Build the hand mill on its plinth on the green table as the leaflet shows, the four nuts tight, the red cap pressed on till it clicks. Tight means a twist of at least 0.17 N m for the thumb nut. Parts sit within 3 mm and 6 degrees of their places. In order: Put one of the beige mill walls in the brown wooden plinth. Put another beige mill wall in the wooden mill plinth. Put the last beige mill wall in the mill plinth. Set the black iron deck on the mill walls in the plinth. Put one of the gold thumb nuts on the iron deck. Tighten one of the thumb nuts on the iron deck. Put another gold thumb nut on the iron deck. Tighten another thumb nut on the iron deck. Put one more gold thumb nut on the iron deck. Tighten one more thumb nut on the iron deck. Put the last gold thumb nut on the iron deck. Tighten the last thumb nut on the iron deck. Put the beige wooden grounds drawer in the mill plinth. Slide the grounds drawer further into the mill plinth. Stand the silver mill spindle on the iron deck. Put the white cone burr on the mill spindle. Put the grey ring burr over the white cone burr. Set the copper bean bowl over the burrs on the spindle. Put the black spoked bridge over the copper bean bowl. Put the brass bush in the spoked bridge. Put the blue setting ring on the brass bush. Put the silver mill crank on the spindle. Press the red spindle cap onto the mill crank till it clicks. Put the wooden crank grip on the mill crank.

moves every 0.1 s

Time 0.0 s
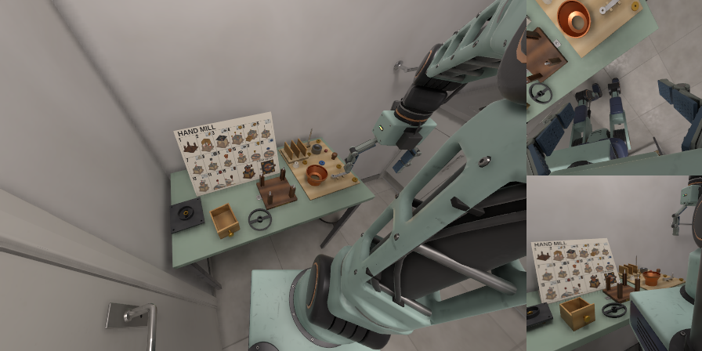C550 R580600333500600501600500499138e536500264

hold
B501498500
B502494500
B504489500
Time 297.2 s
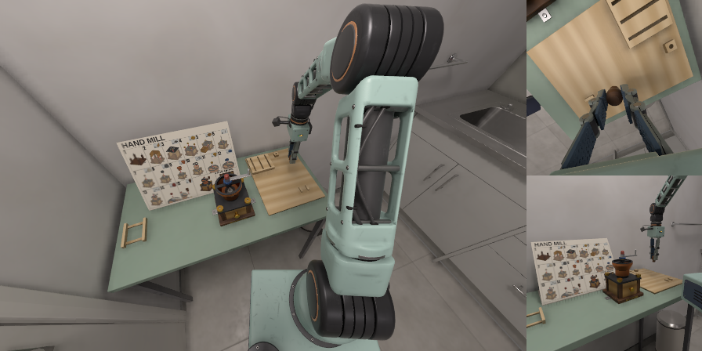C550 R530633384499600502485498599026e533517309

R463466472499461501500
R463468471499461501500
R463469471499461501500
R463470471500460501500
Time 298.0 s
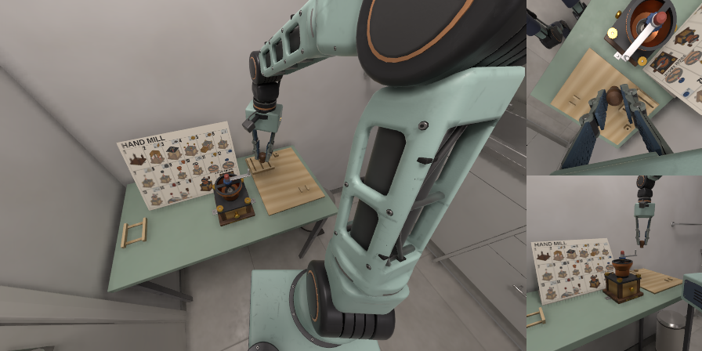C550 R497607359497600500402497520026e529504285

R469491476500467501500
R478500484500477501500
R488506491500487501500
R495507496
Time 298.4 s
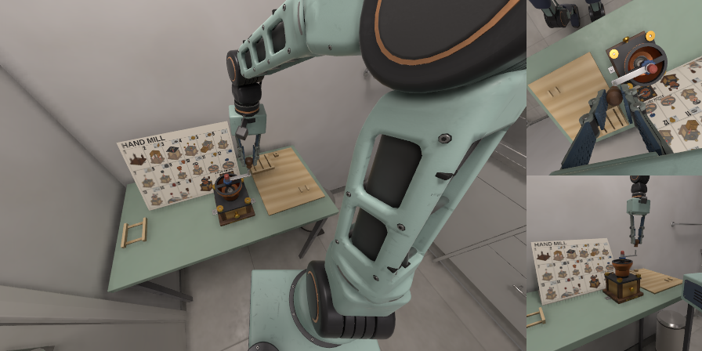C550 R487607352496600499401496484026e528503282

R498503499500499501500
R500500500
hold
hold
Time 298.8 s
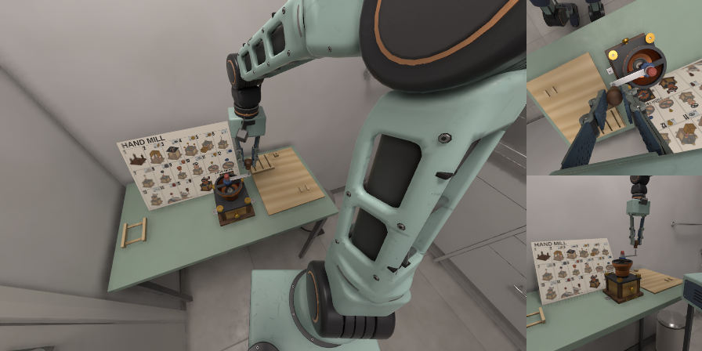C550 R486607352495600499402495483026e528503282

R500501500
R500502500
R500506500
R500509500
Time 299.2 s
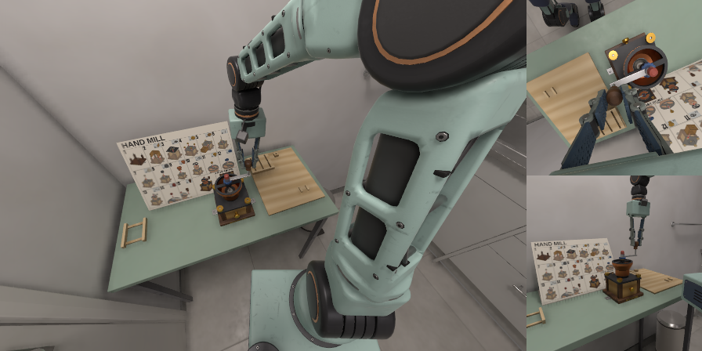C550 R486609352496600499402495483026e528503282

R500507500
hold
hold
R500500500
R500501500
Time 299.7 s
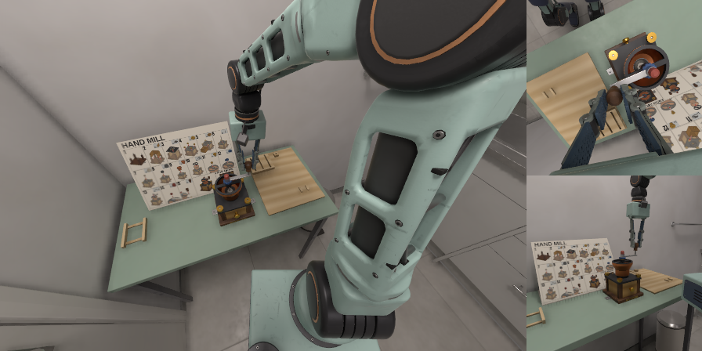C550 R486610351496600499402495483026e528504283

R500505500
R500510500
R500513500
R500512500
